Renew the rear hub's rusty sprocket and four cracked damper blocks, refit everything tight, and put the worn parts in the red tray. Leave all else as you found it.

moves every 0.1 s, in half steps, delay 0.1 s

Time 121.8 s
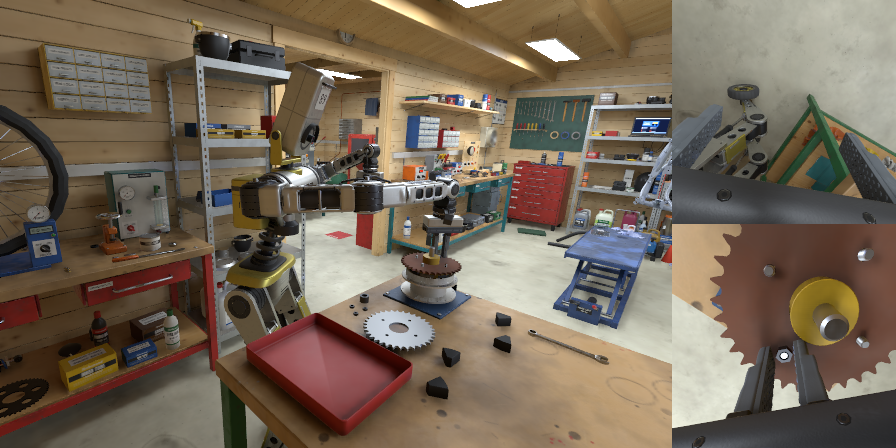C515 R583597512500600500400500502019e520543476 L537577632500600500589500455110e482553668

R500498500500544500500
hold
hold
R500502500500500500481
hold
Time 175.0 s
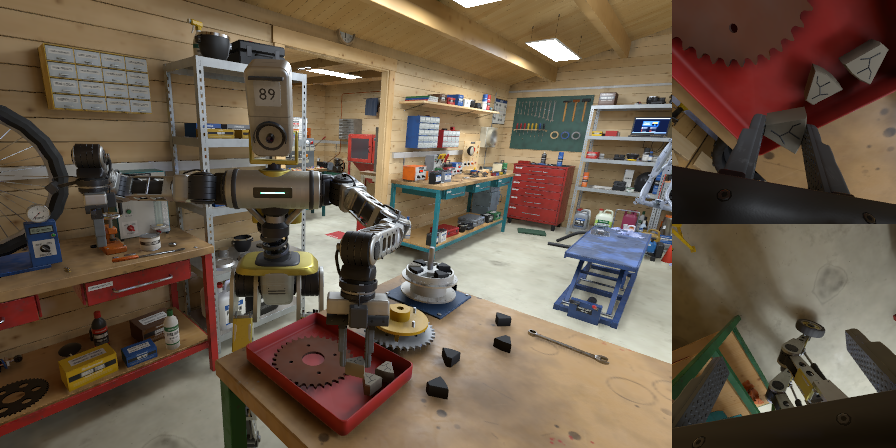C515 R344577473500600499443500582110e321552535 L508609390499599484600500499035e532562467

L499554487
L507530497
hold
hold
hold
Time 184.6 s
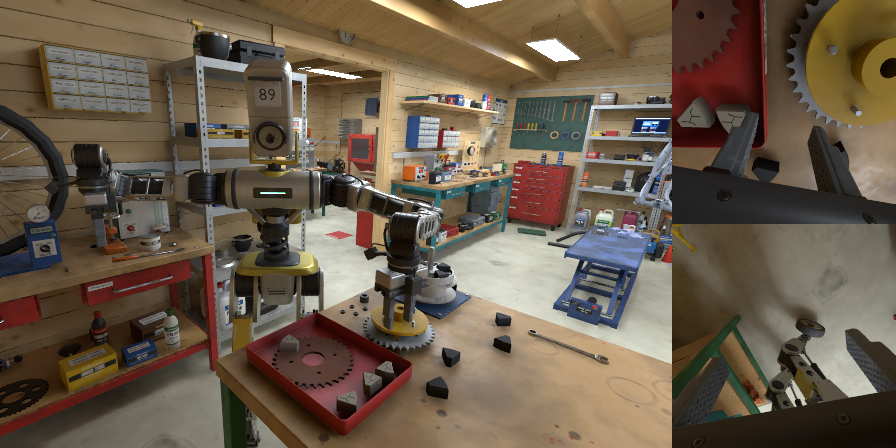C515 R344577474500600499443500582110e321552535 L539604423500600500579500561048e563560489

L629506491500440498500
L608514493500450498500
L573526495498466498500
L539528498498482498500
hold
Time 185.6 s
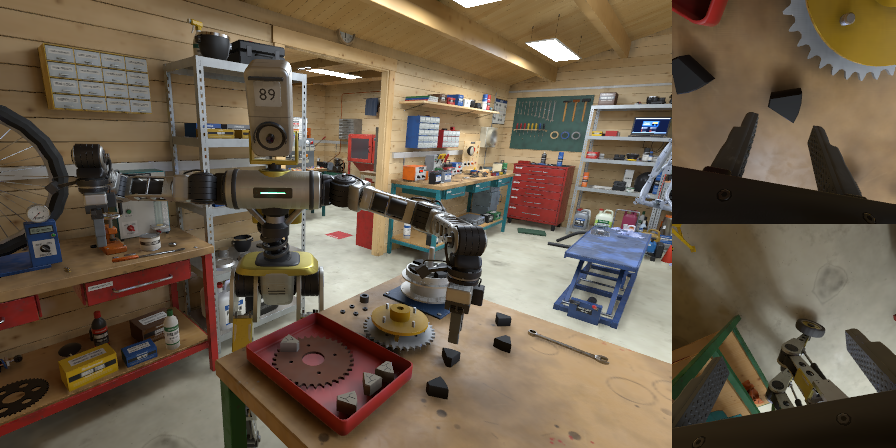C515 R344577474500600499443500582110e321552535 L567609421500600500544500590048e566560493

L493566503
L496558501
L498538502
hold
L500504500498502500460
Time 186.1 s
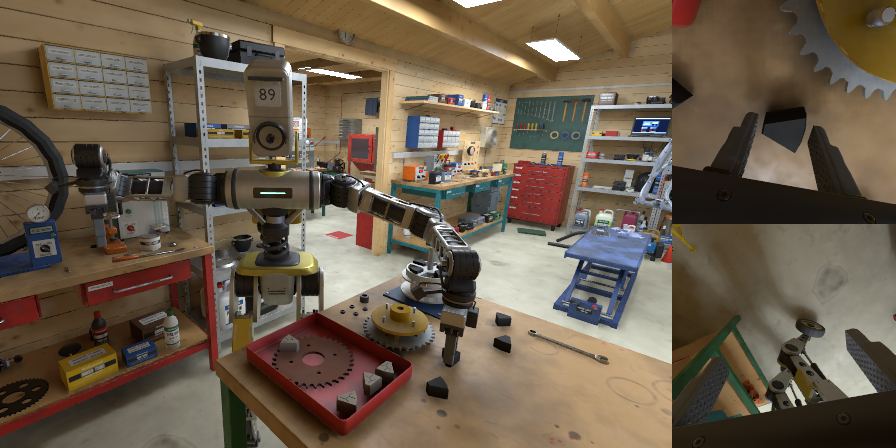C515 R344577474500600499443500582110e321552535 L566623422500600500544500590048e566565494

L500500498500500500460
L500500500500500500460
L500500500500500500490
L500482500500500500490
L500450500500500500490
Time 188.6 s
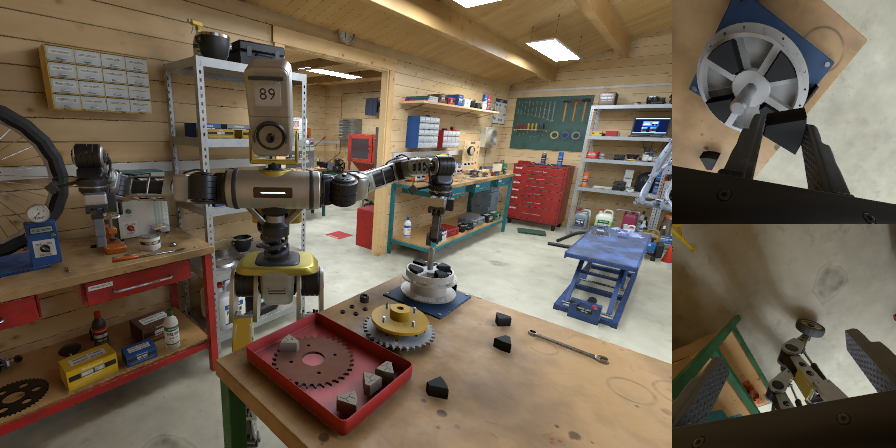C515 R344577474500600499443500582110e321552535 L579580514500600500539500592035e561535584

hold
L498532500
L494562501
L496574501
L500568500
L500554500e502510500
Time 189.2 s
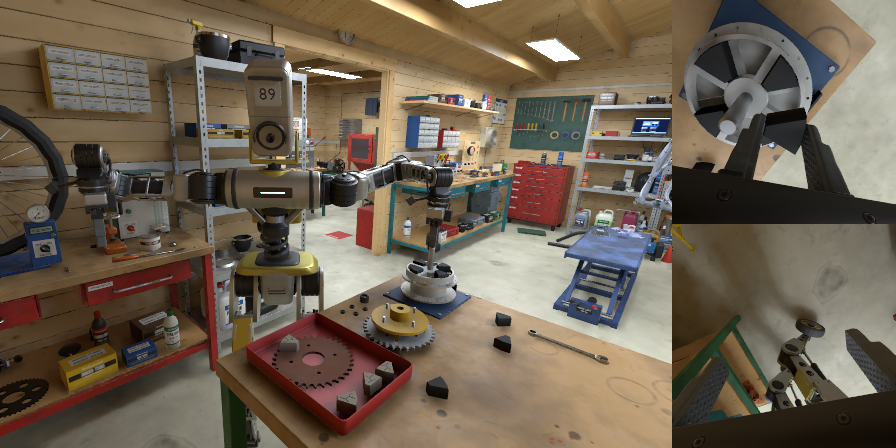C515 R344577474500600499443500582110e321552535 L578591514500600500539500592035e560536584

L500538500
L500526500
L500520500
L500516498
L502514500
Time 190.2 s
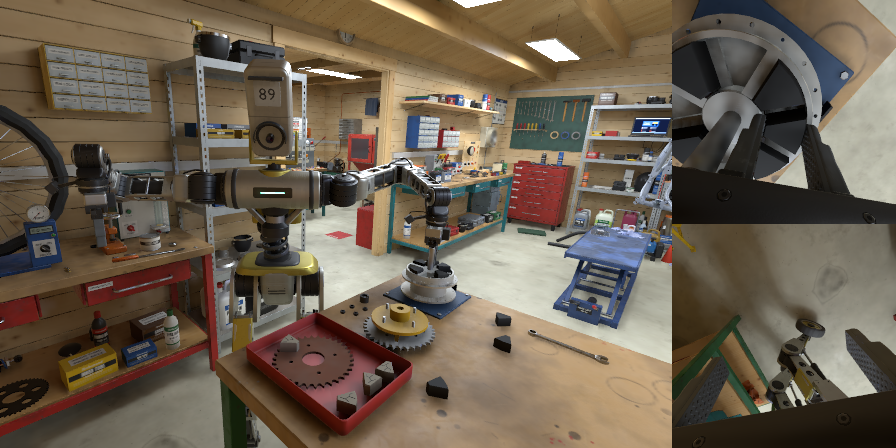C515 R344577474500600499443500582110e321552535 L578604514500600500539500592035e561537584

L500502500500500500507
hold
hold
L502482500
L502444500
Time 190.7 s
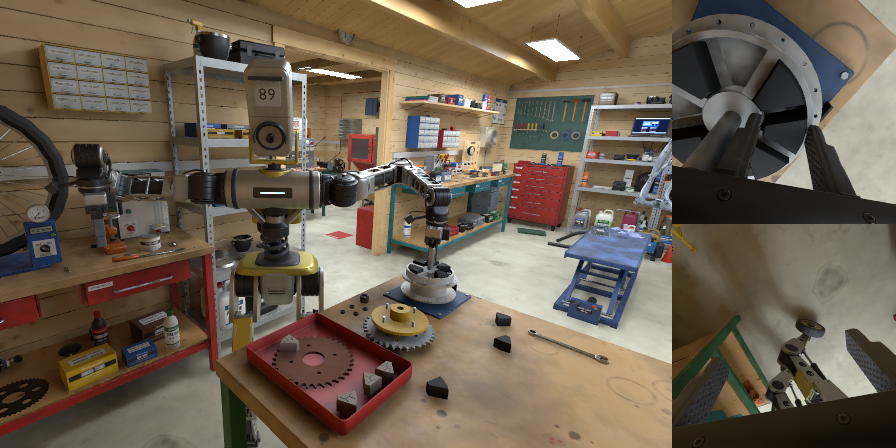C515 R344577474500600499443500582110e321552535 L578603514500600500539500592042e561537584

L506412493500506500500e500496500
L512396482500518500500e516504481
L532420456500540500503e539506453
L560470421500566500500
L580514397502580500500
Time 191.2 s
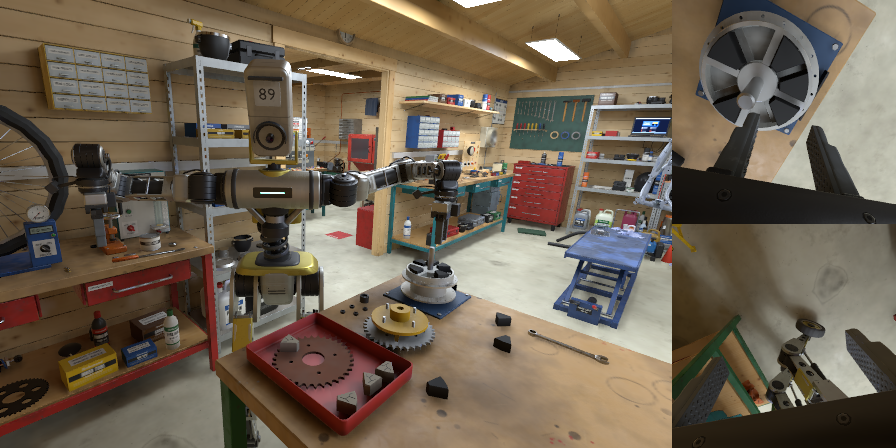C515 R344577474500600499443500582110e321552535 L584583508500600500557500582045e564537580

L583536391500584500500
L580548395500586500503
L578556398498586498500
L575566402498584498500
L572576407498584498500
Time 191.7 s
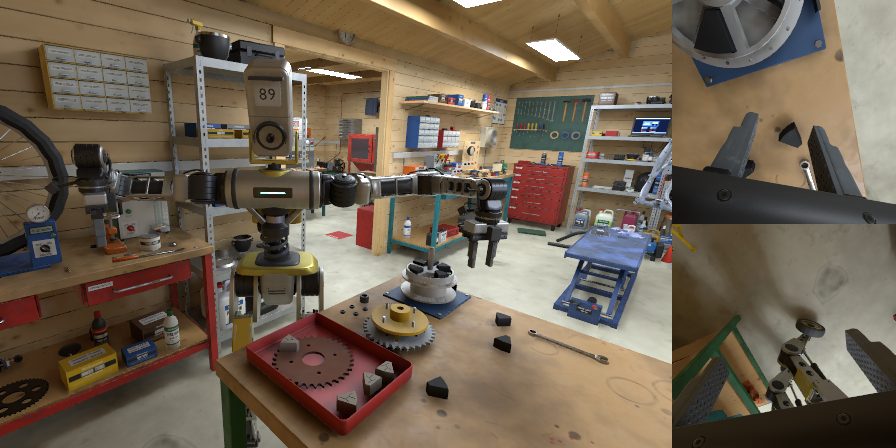C515 R344577474500600499443500582110e321552535 L605594480499600500598501518048e579544550

L560574423498572498500
L542564448500550498500
L525544471500528498500
L511522488498512498500
hold
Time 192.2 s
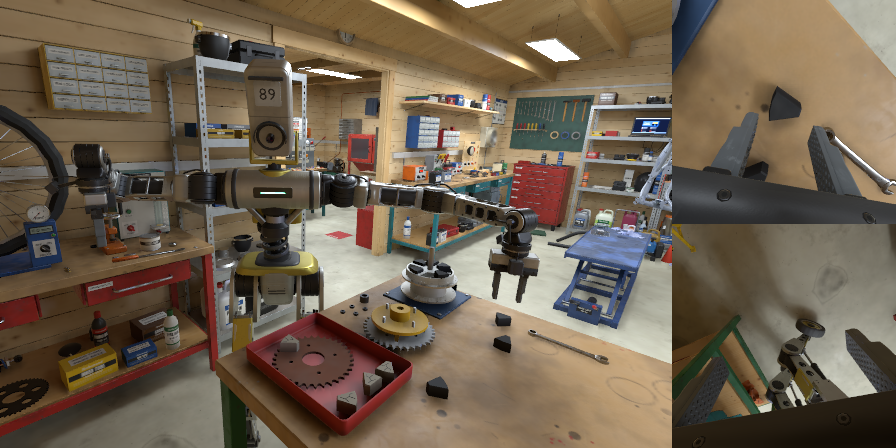C515 R344577474500600499443500582110e321552535 L616609465499600500596501471048e580553527

L500500500
hold
hold
L500532500
L500564502
L500568502
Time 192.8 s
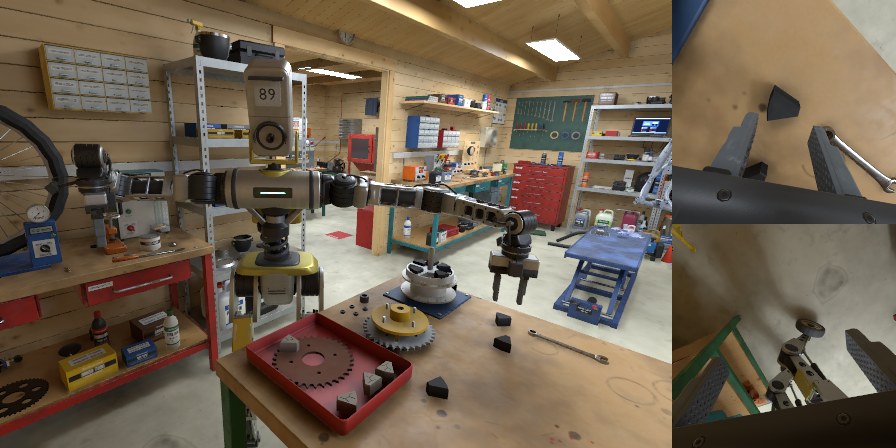C515 R344577474500600499443500582110e321552535 L616612465500600500596500471048e580554527

L500548500
L498526500500502498500
L500510500500502498460
L500500500500500500460
L500498500500500500460
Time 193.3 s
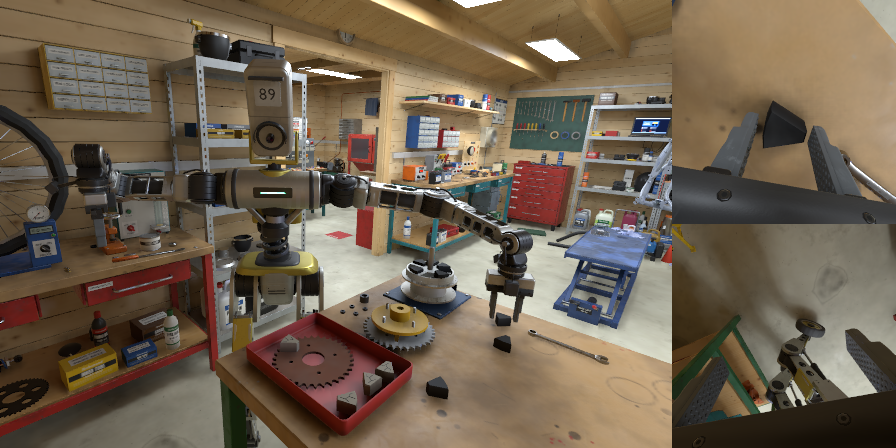C515 R344577474500600499443500582110e321552535 L616623465500600500595500470041e579556526

hold
L500494500
L500470500
L498440502
L483416513500502500500
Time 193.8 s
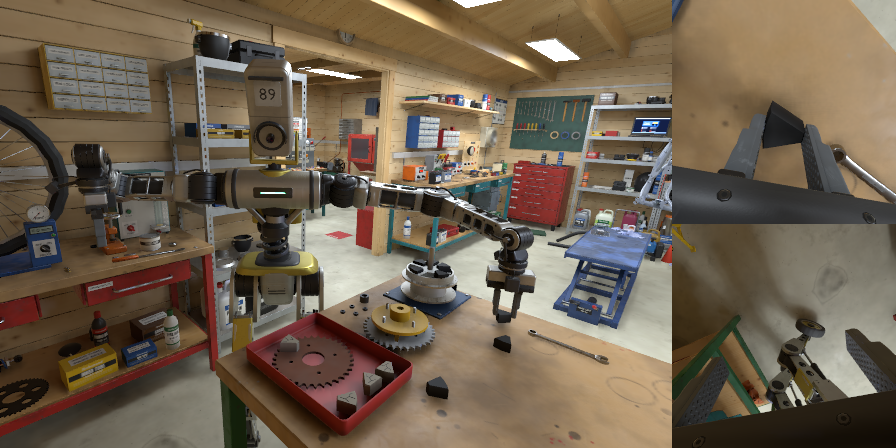C515 R344577474500600499443500582110e321552535 L616619465501600500595500470035e579556527

L465402527
L450402542500504502500
L438408550500504502500
L428414556502504502500
L421422560502504502500e490480572
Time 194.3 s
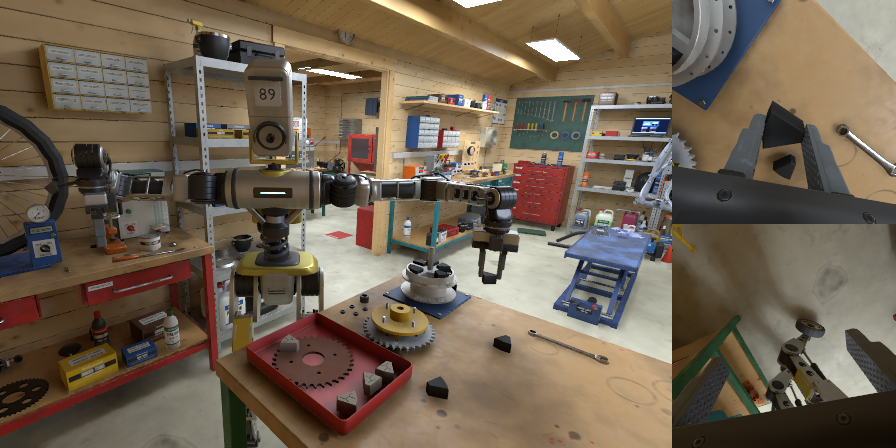C515 R344577474500600499443500582110e321552535 L604594475501600499594499467035e580547541

L416436565502504502500
L411450570502504502500
L406462575502504502500
L404472575500504502500e464474580
L404486575502504502500e458470581
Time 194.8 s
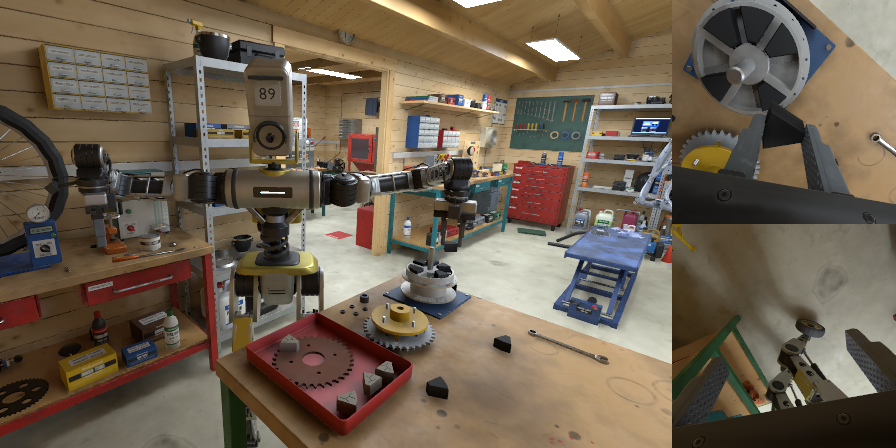C515 R344577474500600500443500582110e321552535 L581579493501600499593499464035e575542561

L408496572e457482573
L429506554502502502500
L453516535
L478512516502502502500
L493504505
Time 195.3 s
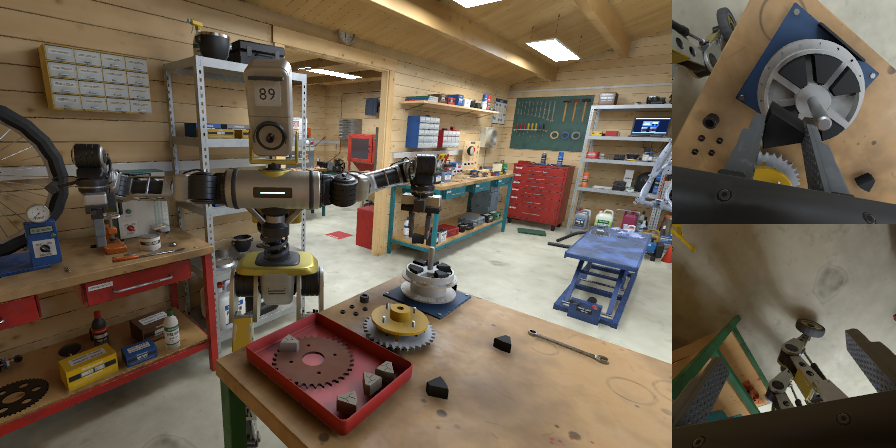C515 R344577474500600499443500582110e321552535 L564579507501600500592499462035e566538578

hold
hold
L500532498
L500564498498500500500
L500574498
L500568500
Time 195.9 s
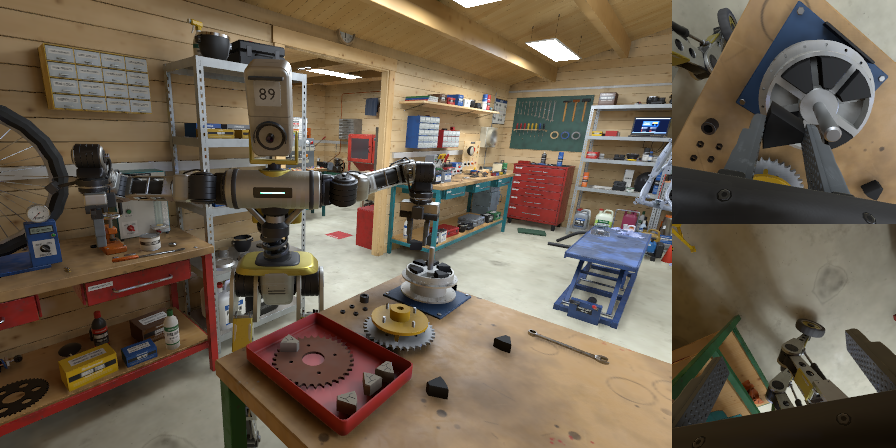C515 R344577474500600499443500582110e321552535 L563587508500600500592500461035e565538579

L500554500
L500538500
L500526500e502508500
L500520500
L500516500
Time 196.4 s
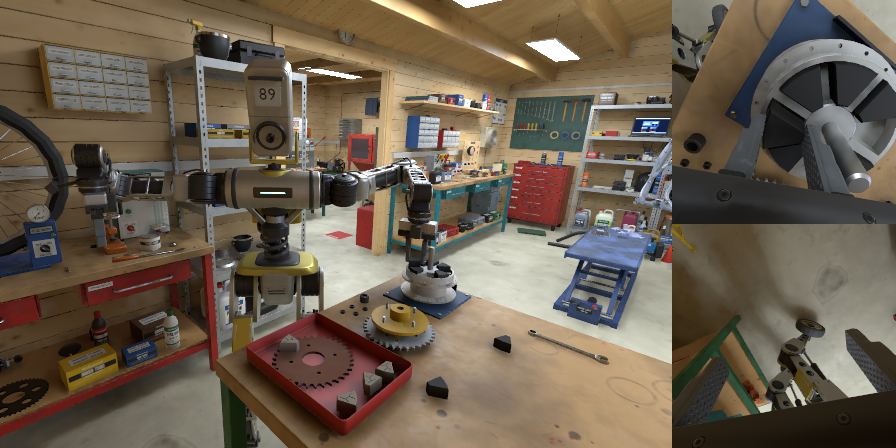C515 R344577474500600499443500582110e321552535 L563600508500600500592500461035e565538580

L500514502
L500512502
L500508502
hold
L500502500
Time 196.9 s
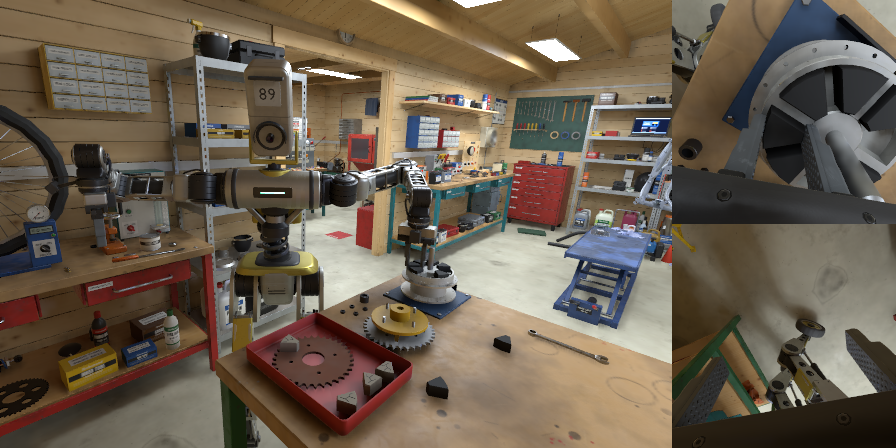C515 R344577474500600499443500582110e321552535 L563604508500600499592499461035e565538579

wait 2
L500502500500498500510
L500502500500500500507
L500502500500500500500
hold
L500484500
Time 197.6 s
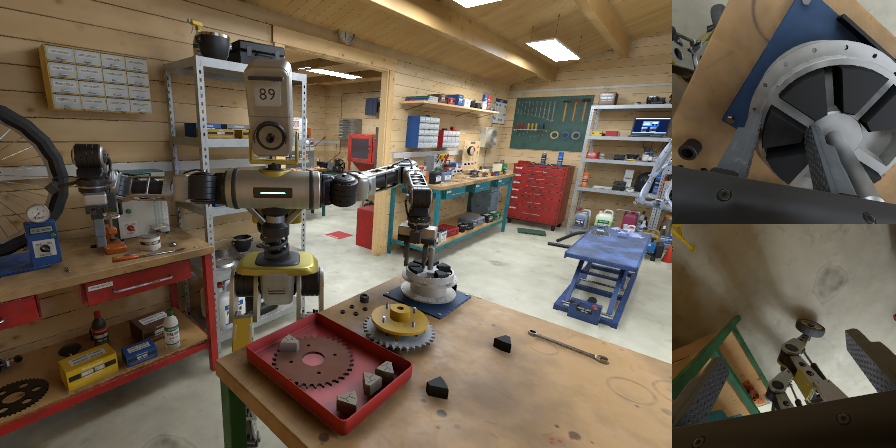C515 R344577474500600499443500582110e321552535 L563604508500600500592500461042e565538579

L500452500
L500418498500498500500
L503396495500494500500e505504495
L519412469500482500503
L544454430500466500500
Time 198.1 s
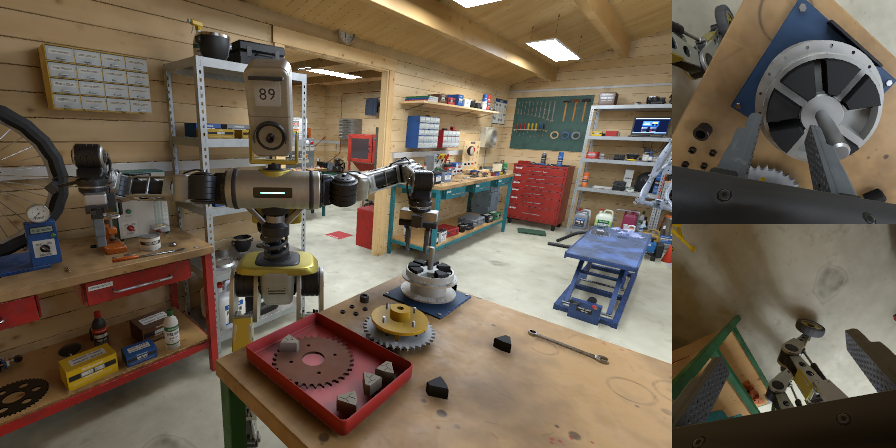C515 R344577474500600499443500582110e321552535 L563588507500600500593499463042e564538580

L561494401502454502500
L565516391500450500500
L562528393500450500500
L562538395500450500500
L564546397498450498503
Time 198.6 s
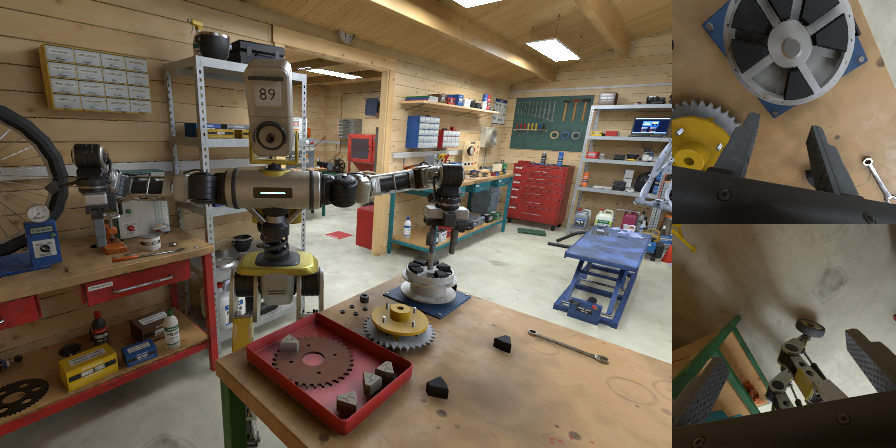C515 R344577474500600499443500582110e321552535 L577585484499600500600501502045e577540555

L564548397498450498500
L562548397498452498500
L561552399500452498500
L560552403500452498500e484538388
L557548406498454498500
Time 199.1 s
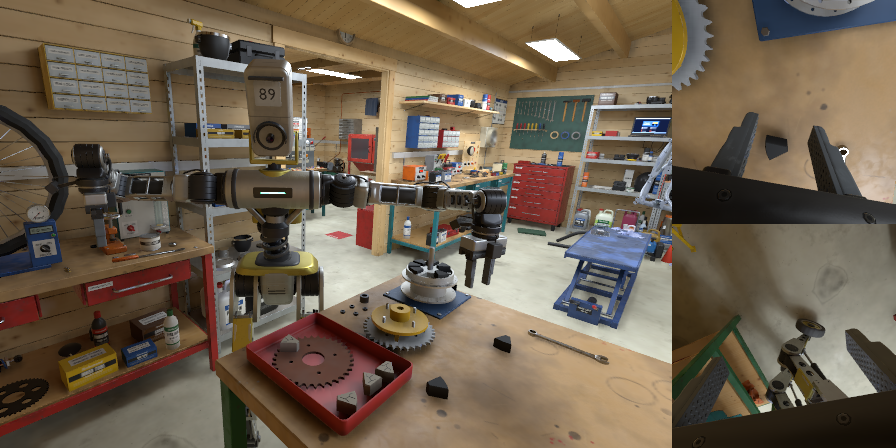C515 R344577474500600499443500582110e321552535 L594597456499600500589501545048e579554526

L549542417498460498500
L534542440498472498500
L522534464499482496500
L511518486
hold
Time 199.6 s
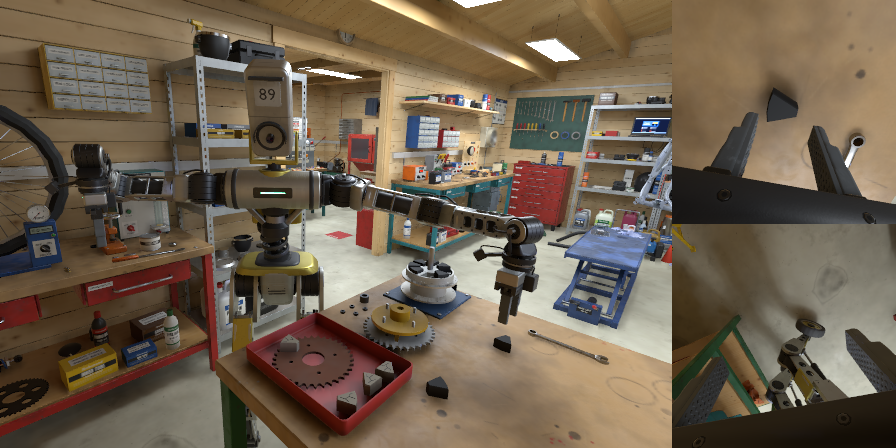C515 R344577473500600499443500582110e321552535 L604609438499600500571501571048e572558502

L502500500
hold
L500514498
L498544500
L496564499
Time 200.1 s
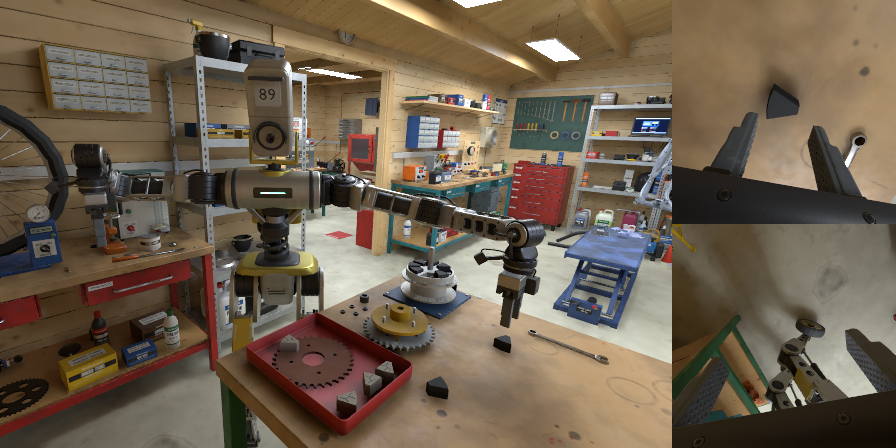C515 R344577474500600499443500582110e321552535 L605610438500600500570500571048e571559502

L498562500
L498544500
L498520500
L500504500500500500460
L500500500500500500460
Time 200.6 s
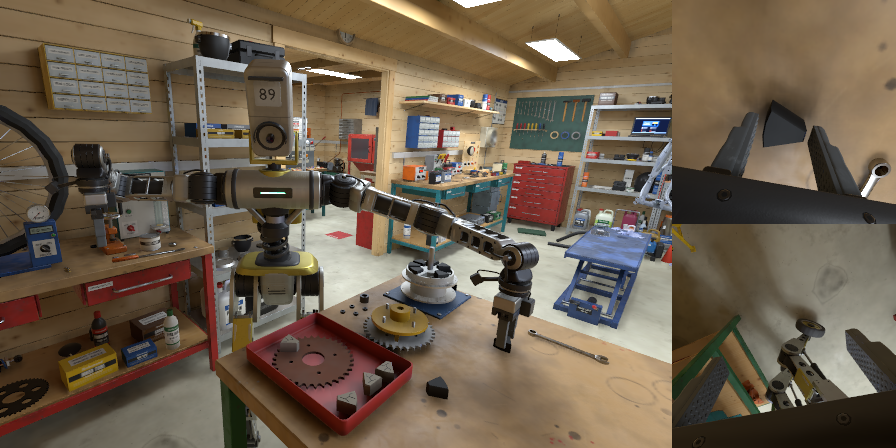C515 R344577474500600499443500582110e321552535 L604623438500600500570500571048e570564502

L500500500500500500490
L500500500500500500490
L500488500500498500490
L500458500500494500490
L495430511500476500500
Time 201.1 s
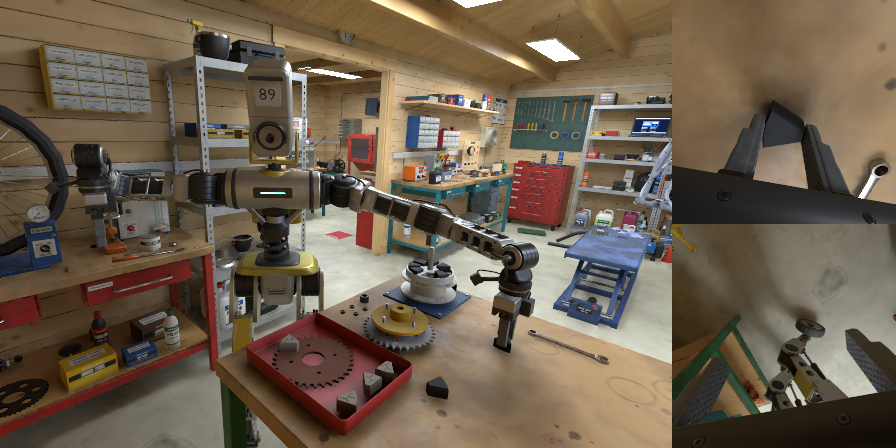C515 R344577474500600499443500582110e321552535 L604622438500600500570500572035e571563502

L487414540500442500500
L478414571500416502500
L471422596500408502500
L466430607500408502500
L464434609502408502500
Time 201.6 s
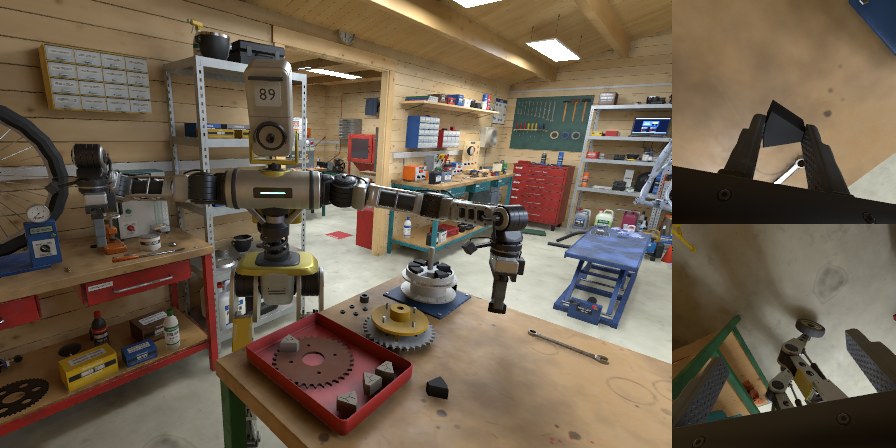C515 R344577474500600500443500582110e321552535 L600601451501600499522501598035e578556520

L463436611501406504500
L465442613501406504500
L464446615502408502500
L463452615502410502500e467450614
L465462605500416502500e462464600
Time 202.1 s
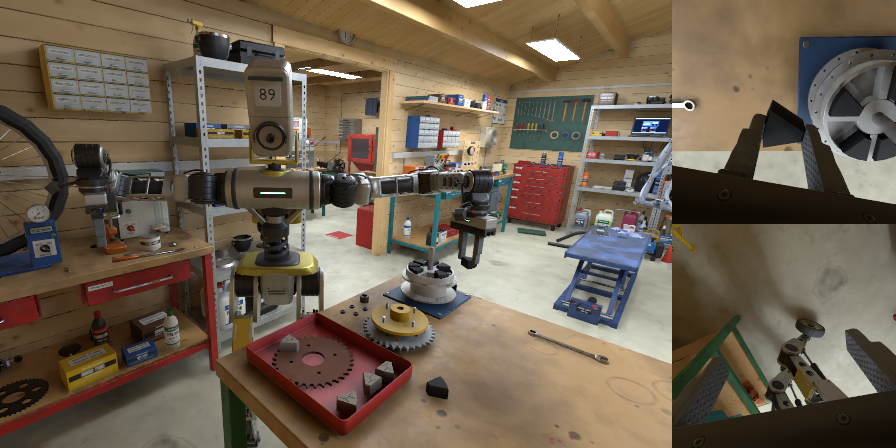C515 R344577474500600500443500582110e321552535 L591585481501600499441501581035e578541551

L474482580500430502500e465476574
L483496549502452502500e476484544
L493502521502476502500e487488520
Le497496505
L500500500
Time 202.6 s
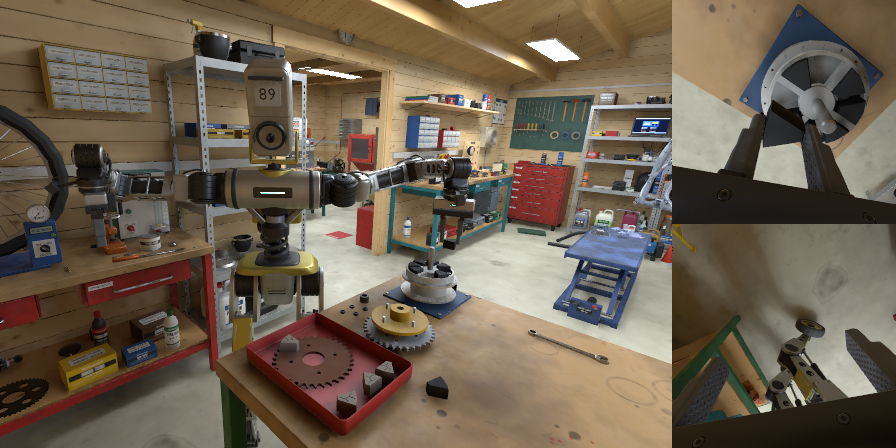C515 R344577474500600499443500582110e321552535 L585580499500600500408500539035e570534569

hold
L500512500
L500540502500502500500
L501564504
L500572502
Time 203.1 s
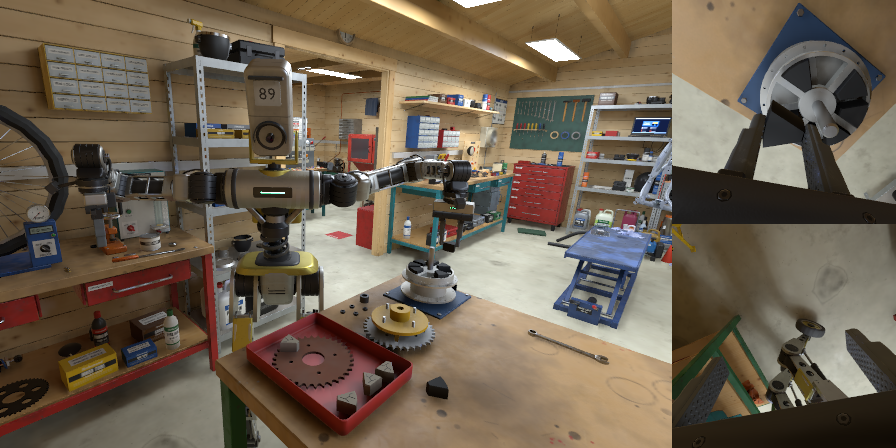C515 R344577474500600499443500582110e321552535 L585584499500600500408500539035e570534569

L500566500
L500548500
L500532500
L500524500
L500520500e502508498
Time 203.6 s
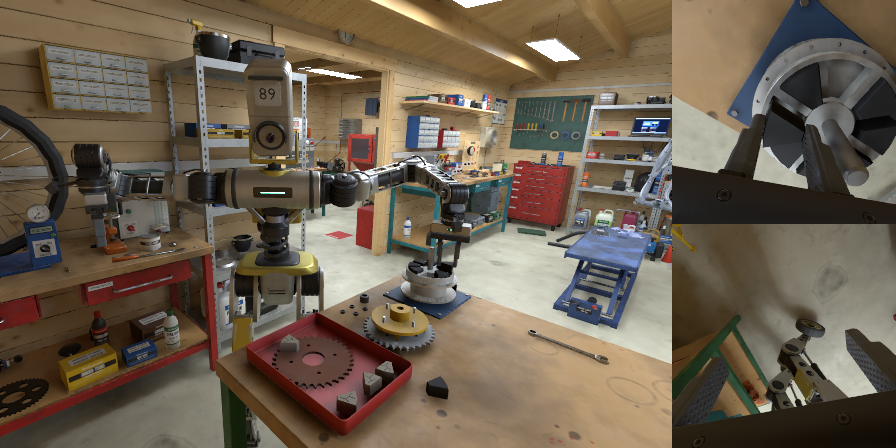C515 R344577474500600499443500582110e321552535 L585599499500600500408500539035e570534569

L500516498
L498514498
L500510498
L500506500
hold
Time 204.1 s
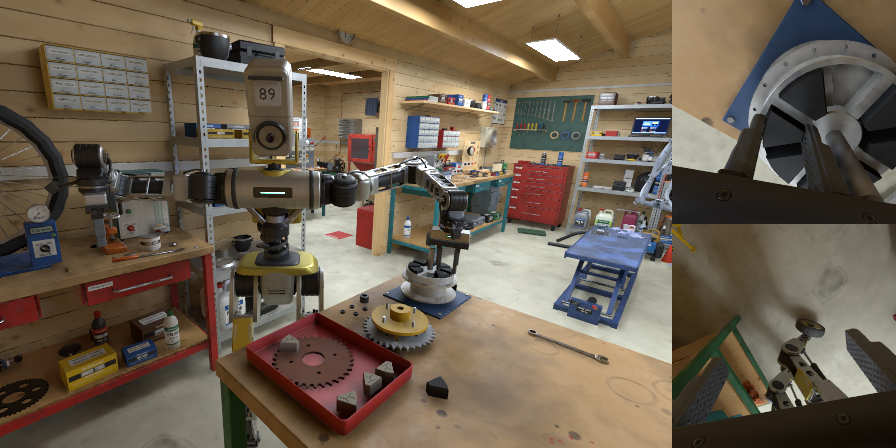C515 R344577474500600499443500582110e321552535 L585603499500600500408500539035e571535568

L500502500
hold
hold
L500502500500500500510
L500502500500500500507
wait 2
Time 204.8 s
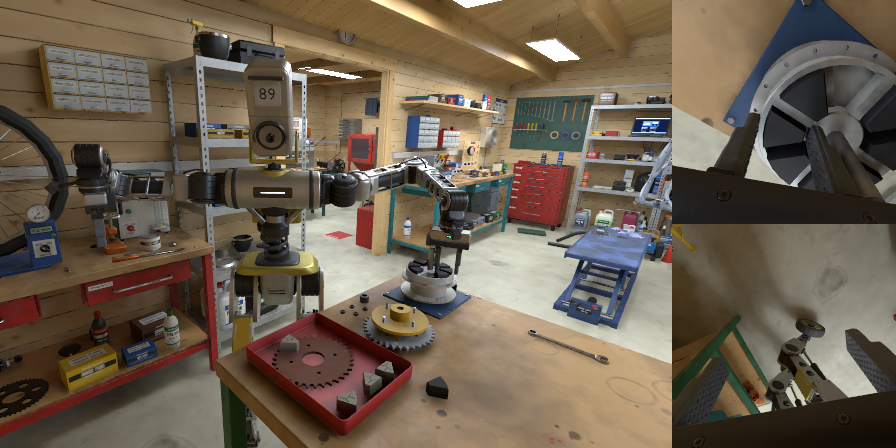C515 R344577474500600499443500582110e321552535 L585604499500600500408500539044e571535568

L500492500
L500466500
L500436500
L500418500
L500418500e500504502
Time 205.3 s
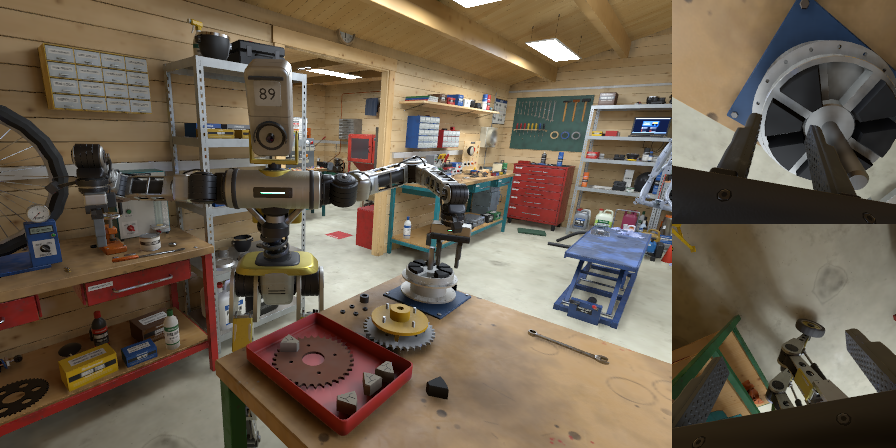C515 R344577474500600499443500582110e321552535 L585596499500600500408500539042e570534569

L500426500
L500444500
L500472500
L500494500
hold
